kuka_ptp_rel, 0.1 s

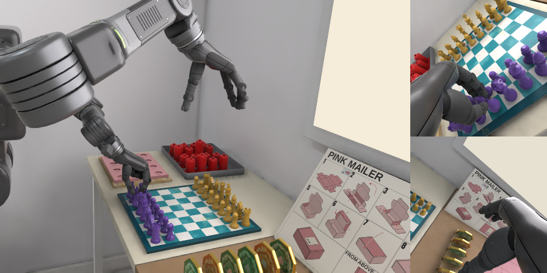R joints 110 76 -84 116 -100 80 -139, 434 -344 412, 5 0 -100, 100 0 5, 96, tips 15 -12 123, 21 106 124, 4 106 125, -13 107 122, -28 104 102. L joints 52 20 -91 115 12 -90 88, 364 -15 69, 5 -1 -100, -99 11 -5, 6, tips 15 -37 124, 24 -56 125, 6 -59 126, -10 -41 58, -21 -40 52. Torso joints 375. Base. Camera 88 -1032 565, 42 86 -28, 91 -42 7

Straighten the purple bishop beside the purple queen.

L: PTP_REL {A1 -0.20, A2 -0.01, A3 -0.13, A4 -0.27, A5 -0.25, A6 0.26, A7 0.05}
L: GRIP(0.0)
L: SET_thumb({thumb_x -0.1, thumb_y 4.5, thumb_z 1.5})
L: SET_index({index_x 0.7, index_y -2.6, index_z 1.4})
L: SET_middle({middle_x 0.2, middle_y -3.1, middle_z 1.6})
